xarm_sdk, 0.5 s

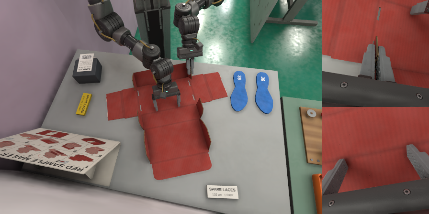R 527 -12 18, 43 2 -90, 5 -100 0, 100. L 389 126 77, 60 -2 -80, 3 -100 5, 5. Base. Camera 866 -51 798, -40 1 -92, 15 99 -6
right.set_servo_cartesian([526.6, -11.6, 17.8, 180.0, -25.2, 2.9])
right.set_gripper_position(773)
left.set_servo_cartesian([388.5, 126.5, 76.6, 176.7, -36.9, 3.7])
left.set_gripper_position(35)
base.move(0.0, 0.0, 0.0)

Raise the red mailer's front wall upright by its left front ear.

right.set_servo_cartesian([524.6, -12.8, 4.8, 179.7, -24.0, 3.6])
left.set_servo_cartesian([435.9, 126.4, 38.1, 177.4, -33.4, 3.7])
left.set_gripper_position(36)
